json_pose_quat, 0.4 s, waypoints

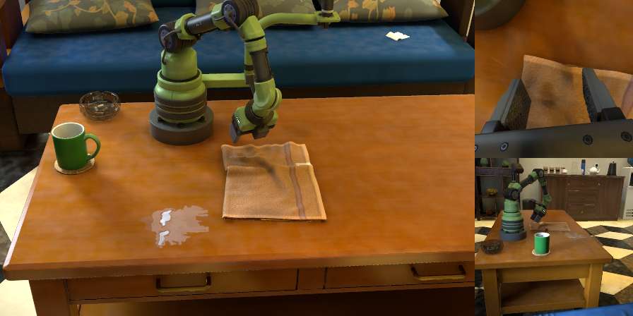R 152 167 76, -54 -20 -82, -35 94 0, 62. Camera 1489 35 866, -84 7 -54, 7 100 1
{"arm": {"position": [0.152, 0.167, 0.076], "rotation": [0.297, 0.172, -0.938, 0.054], "gripper": 0.062}}

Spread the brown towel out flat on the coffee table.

{"arm": {"position": [0.151, 0.177, 0.075], "rotation": [0.302, 0.106, -0.947, 0.019], "gripper": 0.056}}
